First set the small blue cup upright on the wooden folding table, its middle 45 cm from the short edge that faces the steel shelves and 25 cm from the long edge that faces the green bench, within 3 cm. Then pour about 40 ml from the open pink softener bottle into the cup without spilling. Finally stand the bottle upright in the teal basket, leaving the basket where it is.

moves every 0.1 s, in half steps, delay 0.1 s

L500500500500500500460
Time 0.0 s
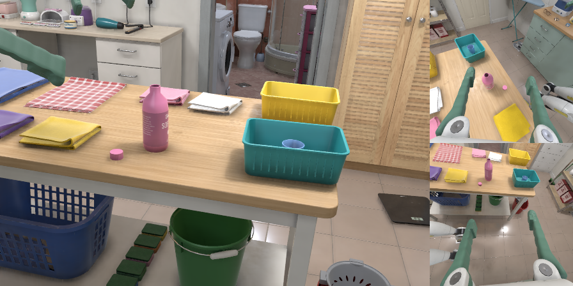C524 R441539368534564569594470482124e403498242 L438532508555562444425507434124e331520542

L514508498500498500460e498492500
L534520493500494502460e502484506
L554532487500490504465e522494515
L572542484500486504500
L584548484500482502500
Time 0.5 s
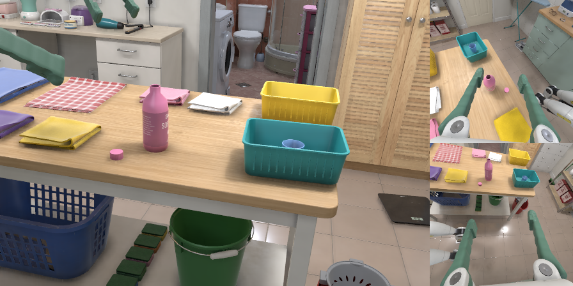C524 R441539367534564569594470482124e403498242 L446538506556563447428506431084e333518544

L588552484502482502500
L588552482502482504500e567508526
L588552482500480504500e573504526
L590552482500480502500e575498524
L592550484502480502500e581488522
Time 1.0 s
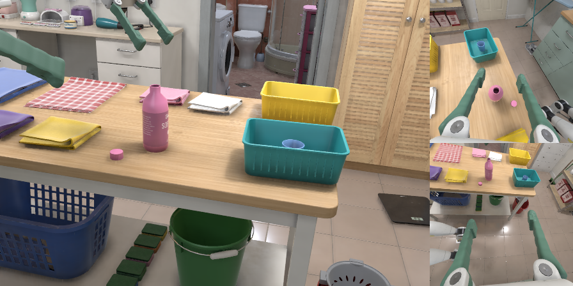C524 R441538368534564569594470482124e403499242 L470551501562565456440503420078e350520551

L588556482502480504500e590492520
L588552482502482504500
L590552484502482504500
L590554482502480504500
L590554482500480502500
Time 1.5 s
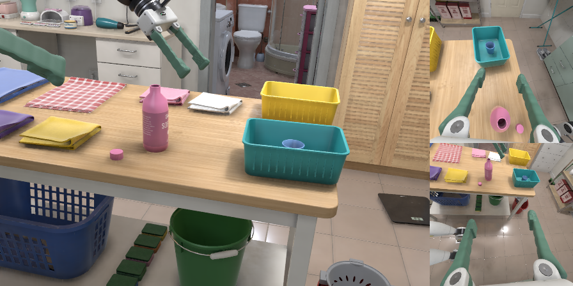C524 R441539368534564569594470482124e403498242 L494566496564569467453501412078e375515556

L588554482500482502500
L588552484502482504500
L590552484502480504500
L590554482502480504500
L588554482502482502500
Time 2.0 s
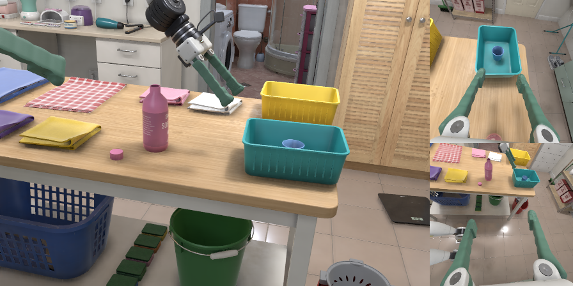C524 R441539368534564569594470482124e403498242 L518581491566572479469500405078e404509553

L584554482500484502500e603490458
L582556484500486502500e595496454
L576552488502490500500e583500454
L562554489502492502500e569506458
L552542491
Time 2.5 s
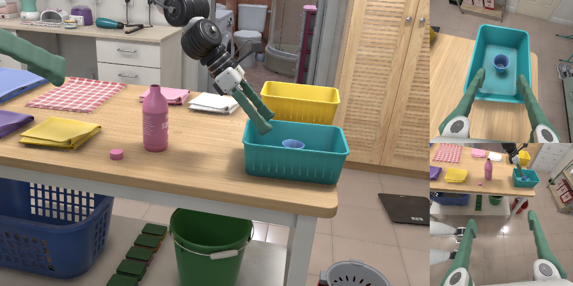C524 R441539367534564569594470482124e403498242 L539596487566574487480500402078e431508542

L536534495
L520518498
L508506498
hold
hold
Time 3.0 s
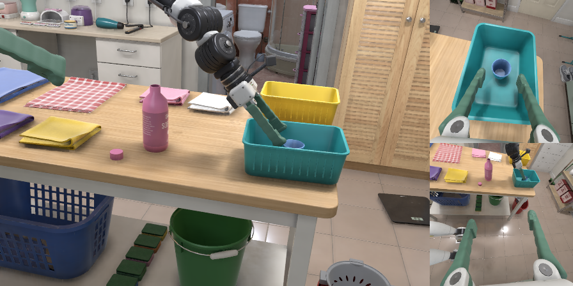C524 R441539368534564569594470482124e403498242 L546602485566574488482500402078e440510535

L514516500500498500500
L530532499
L536538495
L534536495
L528530495498500498500
